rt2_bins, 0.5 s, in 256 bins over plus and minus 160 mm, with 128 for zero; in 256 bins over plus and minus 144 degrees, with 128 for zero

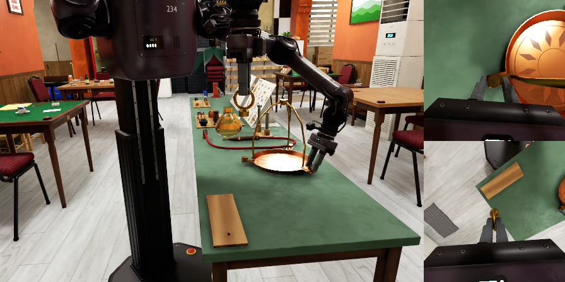R 457 32 395, 0 0 -100, -47 88 0, 6. L 355 494 40, -15 -34 -93, -92 39 0, 32. Base. Camera 955 -446 492, -76 58 -31, 61 79 -3

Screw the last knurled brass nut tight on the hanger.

0 129 128 128 128 128 128 255 129 126 128 128 128 91 254 128 128 128
